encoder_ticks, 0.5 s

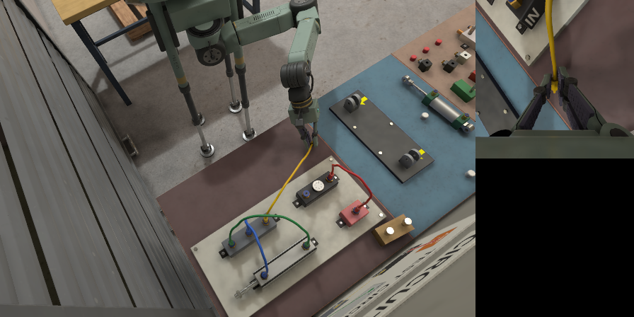R joints -87 99 73 120 95 81 -2, 701 198 35, 47 10 -88, -46 -82 -34, 11. Torso joints 542. Base. Camera 1121 -121 960, -44 7 -90, 33 94 -9
1061,3169,2874,3408,3127,2968,2021,11,542,0,0,2048

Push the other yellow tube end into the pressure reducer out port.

1057,3168,2845,3416,3133,2953,1971,0,542,0,0,2048
